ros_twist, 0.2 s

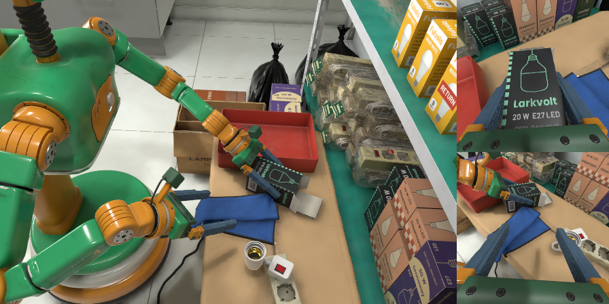R 380 -159 484, 63 54 -56, 65 -76 0, 80. L 532 11 371, 76 -34 -56, -40 -91 0, 67. Camera 414 -569 1076, -2 70 -72, 100 5 2

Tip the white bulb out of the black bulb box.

right_twist: {linear: {x: 0.000, y: 0.000, z: 0.000}, angular: {x: 0.00, y: 0.00, z: 0.00}}
right_gripper: {position: 0.080}
left_twist: {linear: {x: -0.001, y: -0.009, z: 0.067}, angular: {x: 0.21, y: 0.47, z: -0.03}}
left_gripper: {position: 0.065}
